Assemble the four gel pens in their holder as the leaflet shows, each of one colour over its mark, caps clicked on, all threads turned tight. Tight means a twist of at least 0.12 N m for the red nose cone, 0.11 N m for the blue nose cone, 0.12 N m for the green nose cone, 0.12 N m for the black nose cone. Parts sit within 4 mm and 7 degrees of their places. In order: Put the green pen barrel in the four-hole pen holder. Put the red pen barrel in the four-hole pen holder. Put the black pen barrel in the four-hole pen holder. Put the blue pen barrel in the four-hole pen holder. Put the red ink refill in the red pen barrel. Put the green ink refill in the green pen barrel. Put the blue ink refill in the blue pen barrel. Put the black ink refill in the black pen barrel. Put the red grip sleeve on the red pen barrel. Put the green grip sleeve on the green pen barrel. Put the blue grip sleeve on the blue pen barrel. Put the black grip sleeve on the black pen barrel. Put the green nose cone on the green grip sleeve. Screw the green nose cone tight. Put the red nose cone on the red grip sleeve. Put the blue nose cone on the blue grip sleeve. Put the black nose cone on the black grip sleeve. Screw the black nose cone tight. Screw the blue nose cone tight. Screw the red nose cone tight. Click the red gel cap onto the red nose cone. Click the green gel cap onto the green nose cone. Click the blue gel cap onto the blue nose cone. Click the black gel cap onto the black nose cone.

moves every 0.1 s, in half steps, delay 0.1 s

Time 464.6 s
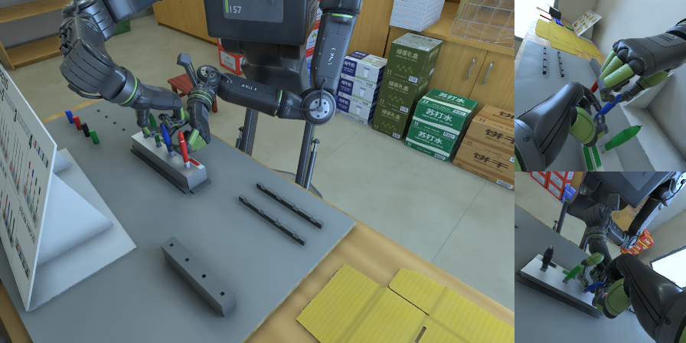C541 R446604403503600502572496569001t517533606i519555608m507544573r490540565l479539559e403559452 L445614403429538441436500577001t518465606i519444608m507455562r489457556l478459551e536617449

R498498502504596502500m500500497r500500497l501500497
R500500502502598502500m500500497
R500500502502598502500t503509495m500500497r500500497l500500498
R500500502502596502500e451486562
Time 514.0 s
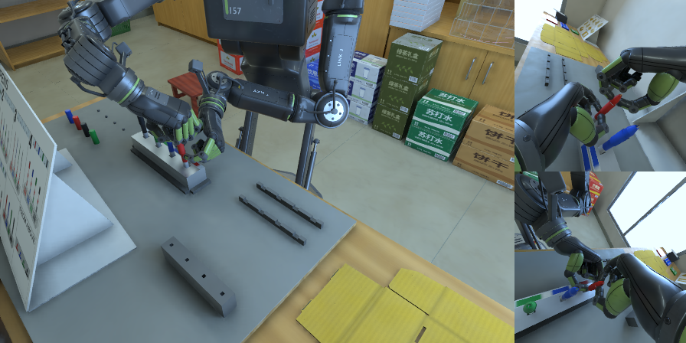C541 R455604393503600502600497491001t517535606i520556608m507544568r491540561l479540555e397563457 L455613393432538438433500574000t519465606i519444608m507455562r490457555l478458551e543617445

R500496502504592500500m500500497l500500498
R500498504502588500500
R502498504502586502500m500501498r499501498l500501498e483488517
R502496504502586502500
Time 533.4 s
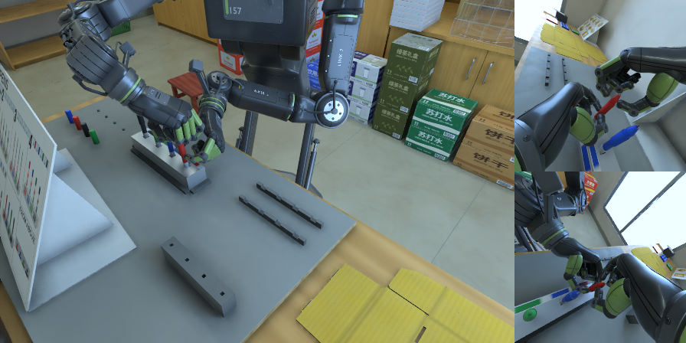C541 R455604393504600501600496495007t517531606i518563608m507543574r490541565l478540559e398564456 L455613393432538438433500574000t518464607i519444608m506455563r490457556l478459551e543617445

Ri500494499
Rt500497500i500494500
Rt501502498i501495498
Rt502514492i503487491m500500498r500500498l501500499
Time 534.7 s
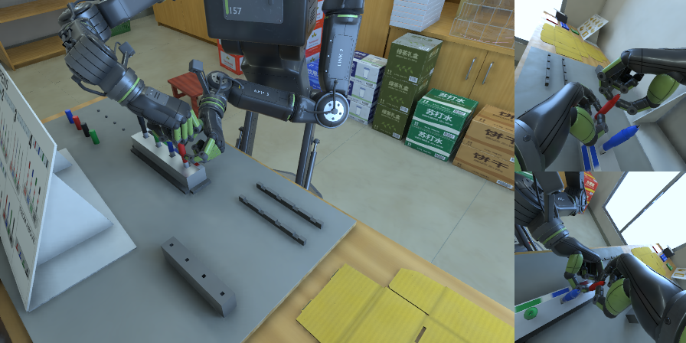C541 R455605393504600501600496495000t518536606i519557609m507543566r490541559l479540553e398564457 L455613393432538438433500574000t518464607i519444608m506455563r490457556l478459551e543617445

hold
Rm500501498r500501499l500501499
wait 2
R502498502500522500500
R500498500502542502500
R500498502502550502500
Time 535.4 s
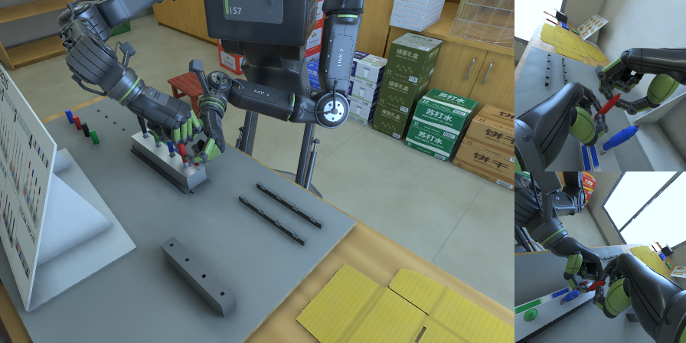C541 R455605393504600501599496489000t518536606i519557609m507544563r490542557l478542551e397564458 L455613393432538438433500574000t518464607i519444608m507455563r490457556l478459551e543617445

R500498502502550502500
R500498502502550500500
R498498500502550500500
R498498500502552502500
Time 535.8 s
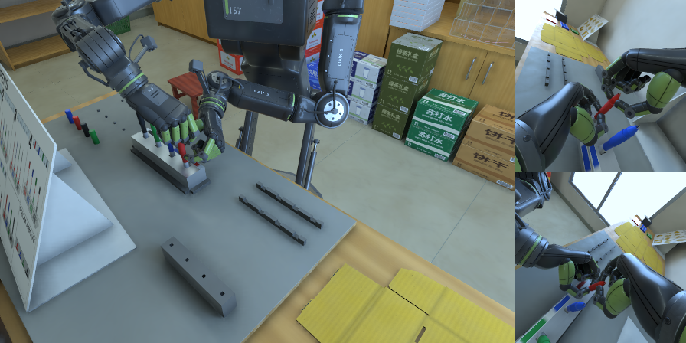C541 R455604393504600501589497454000t517536606i519557609m507544563r490542557l478542551e391564463 L455613393432538438433500574000t518464607i519444609m506455563r490457556l478459551e543617445

R500498500502548502500
R500498502502530502500t504524483i506475479m500501500r500501499l500500499
Rt503520487i505478483m500501499l500501499
R500498500500502500500
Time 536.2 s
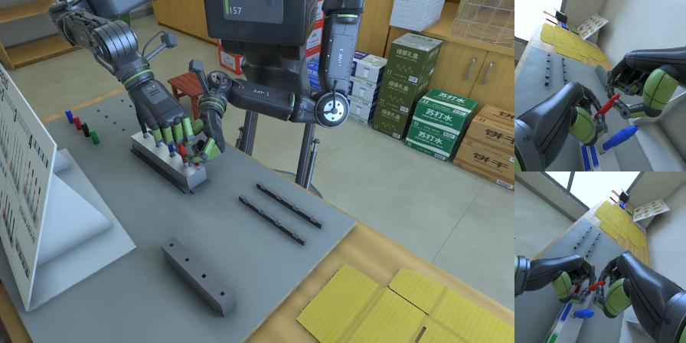C541 R455604393504600501570498429000t517536606i519557609m507545563r490543556l478542551e388562466 L455613393432538438433500574000t518464606i519444609m506455563r490457556l478459551e543617445

Rt504522485i506477481
Rt504525483i506475479
R500498502500502500500t504526481i506474477m500500501
R500498502502514500500
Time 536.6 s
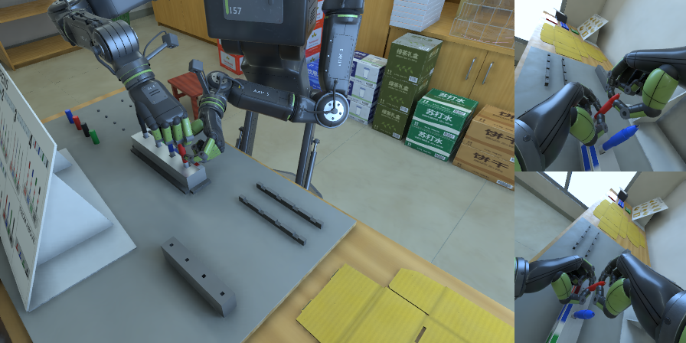C541 R455604393504600501569498428000t517536606i518557609m507545562r490543556l478542550e388562466 L455613393432538438433500574000t518464606i519443609m506455563r490457556l478459551e543617445

R500498502502526502500
R500498500502532502500t504524483i506475479e498490500
R500498500502532502500t504520487i505478483m500500499r499501499
R500498500502520500500t504516490i504481486m500501498r499501498l500500499 Lt503474481i506527476
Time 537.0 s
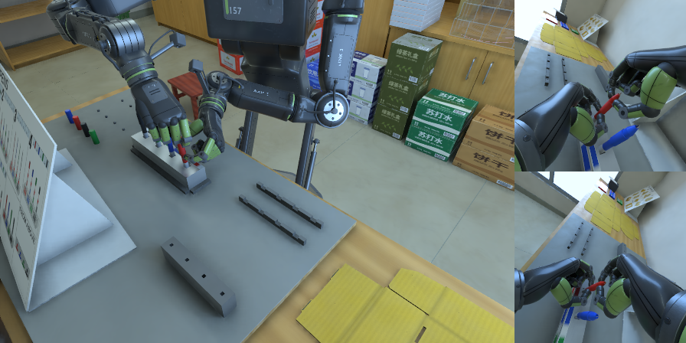C541 R455604393504600501557499418000t516536606i519557609m507545563r490543556l478542550e387561467 L455613393432538438433500574000t518464606i519443609m506455563r490457556l478459551e543617445

R498498500500508500500i504482487m500500499r500500499
Rt504519489i505480485l501500500
R500498502t504521486i505478482r500500501
R500498502500502502500t504525483i506475479m500500501
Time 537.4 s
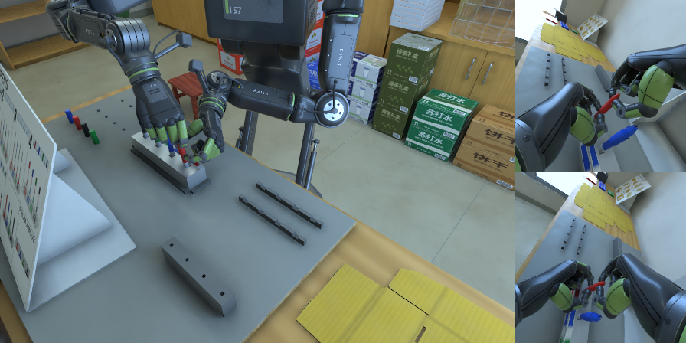C541 R454604393504600501549499413001t517535606i518556609m507546562r490544555l478543550e387561467 L455613393432538438433500574000t518463606i519443609m506455563r490457556l478459551e543617445

R500498502502512502500t505526481i507475477
R500498502502526502500l500499501
R500498502502532502500
R500498502502532500500t504525483i506476479
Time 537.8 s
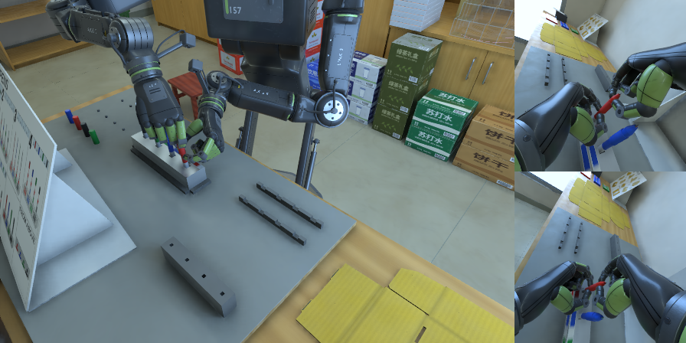C541 R454604393504600501541499409001t517535606i518557609m507546562r490544555l478542550e388561466 L455613393431538438433500574000t517463606i519443609m506455563r490457556l478459551e543617445

R500498500502520500500t504522486i506477482
Ri506477481
Rt505525483i506475479 Lt504475482i507527474
Rt506526481i507475477
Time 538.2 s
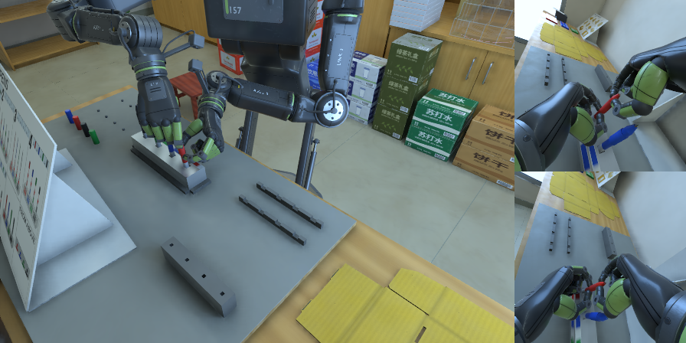C541 R454604393504600501527500404001t517535606i518556609m507546562r490544556l478542551e388561466 L454613393431538438433500574000t517463606i519443610m506455563r490457556l478459551e543617445

R502498500500502500500
R502498502502514502500
R500498502502526502500
R502498502502532502500e509494487
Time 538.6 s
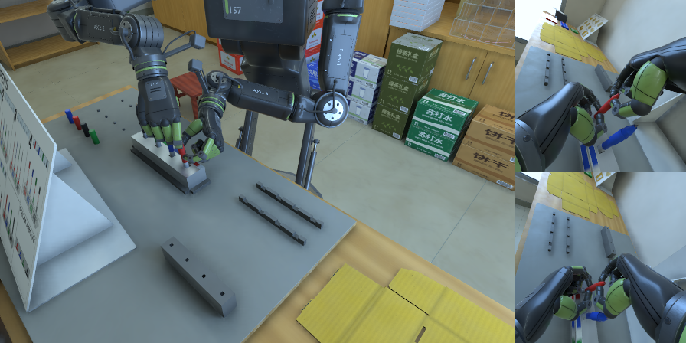C541 R454604393504600501523500403001t517535606i518557609m507546562r490544556l478542551e389561465 L454613393431538438433500574000t517463606i518443610m506455563r490457556l478459551e543617445

R502498502502532500500
R502498502502520500500
Lt504476484
hold
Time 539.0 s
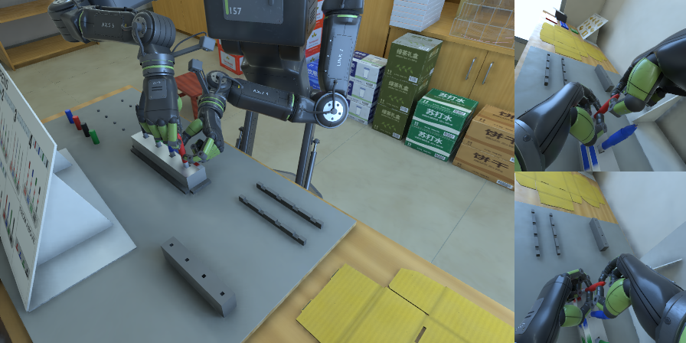C541 R454604393504600501503501400001t517535606i518557609m507546562r490544556l478542551e390561463 L454613393431538438433500574000t517463606i518443610m506455563r490457556l478459551e543618445

hold
R502498502502520502500
R502498502502536502500
R502498500502528502500
